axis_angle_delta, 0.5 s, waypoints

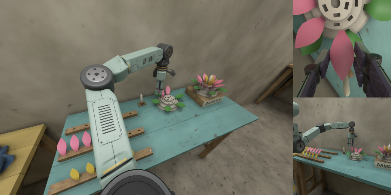R 740 -230 953, -1 4 -100, -94 33 3, 38. Base. Camera 238 -21 1348, 73 -18 -65, -24 -97 0

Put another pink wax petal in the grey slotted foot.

position: 0.6 -0.8 -1.7; rotation: -0.06 -0.24 0.97 2.1; gripper: 3.7
base: 0.0 0.0 0.0
